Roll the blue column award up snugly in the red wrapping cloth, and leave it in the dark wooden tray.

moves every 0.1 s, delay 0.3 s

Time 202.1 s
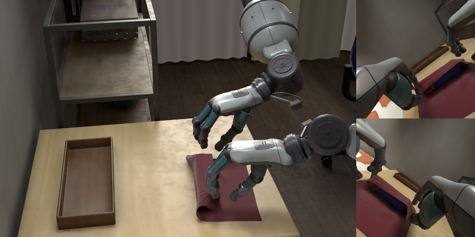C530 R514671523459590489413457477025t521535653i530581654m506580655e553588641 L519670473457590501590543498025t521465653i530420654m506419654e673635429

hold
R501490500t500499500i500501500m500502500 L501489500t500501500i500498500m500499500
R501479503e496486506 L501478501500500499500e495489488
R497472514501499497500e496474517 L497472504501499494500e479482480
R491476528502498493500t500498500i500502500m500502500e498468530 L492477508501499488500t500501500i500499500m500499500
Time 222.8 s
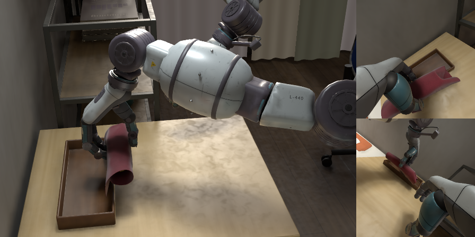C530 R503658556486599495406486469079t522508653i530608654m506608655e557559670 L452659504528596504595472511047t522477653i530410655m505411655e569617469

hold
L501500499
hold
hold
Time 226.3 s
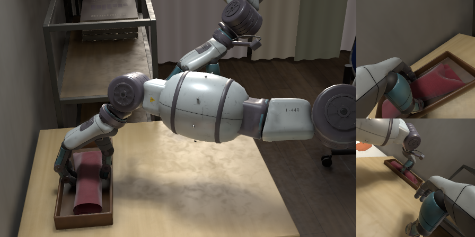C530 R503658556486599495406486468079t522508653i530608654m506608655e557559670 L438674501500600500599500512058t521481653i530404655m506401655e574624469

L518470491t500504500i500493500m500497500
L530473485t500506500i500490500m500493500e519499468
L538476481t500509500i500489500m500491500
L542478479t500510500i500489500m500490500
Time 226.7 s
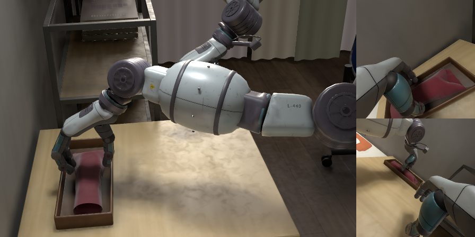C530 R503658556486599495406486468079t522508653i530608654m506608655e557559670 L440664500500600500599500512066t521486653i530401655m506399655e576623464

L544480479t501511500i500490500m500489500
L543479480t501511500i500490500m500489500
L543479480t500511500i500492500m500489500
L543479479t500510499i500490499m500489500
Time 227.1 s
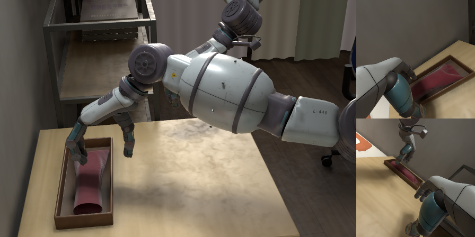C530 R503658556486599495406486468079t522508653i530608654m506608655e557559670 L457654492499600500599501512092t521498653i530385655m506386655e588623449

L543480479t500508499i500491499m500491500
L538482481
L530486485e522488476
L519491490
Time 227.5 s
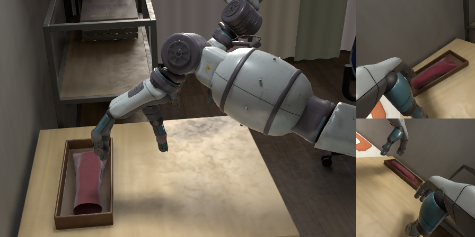C530 R503658556486599495406486468079t522508653i530608654m506608655e557559670 L474645483499600500599501512119t521512652i530372654m506372655e601621435

L509497496
L502500500
hold
hold
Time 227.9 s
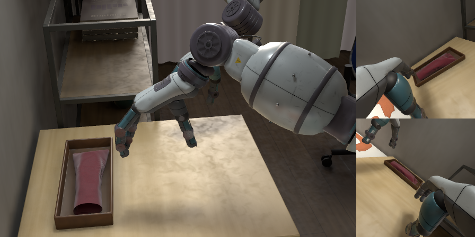C530 R503657556486599495406486469079t522508653i530608654m506608655e557559670 L483641479499600500599501512119t521514652i530372654m506370655e608618428

hold
hold
hold
hold
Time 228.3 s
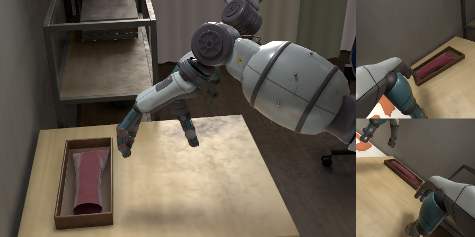C530 R503658556486599495406486468079t522508653i530608654m506608655e557559670 L483641479500600500599500512119t521514652i530372654m506370655e608618428

hold
hold
hold
hold
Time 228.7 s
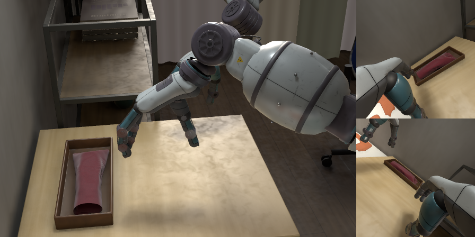C530 R503658556486599495406486468079t522508653i530608654m506608655e557559670 L483641479500600500599500512119t521514652i530372654m506370655e608618428

hold
hold
hold
hold
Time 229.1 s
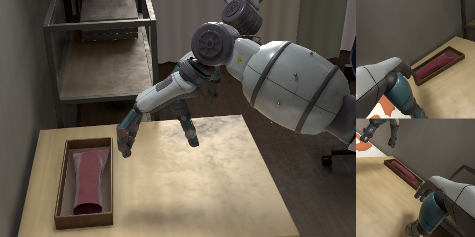C530 R503658556486599495406486468079t522508653i530608654m506608655e557559670 L483641479500600500599500512119t521514652i530372654m506370655e607618428

done
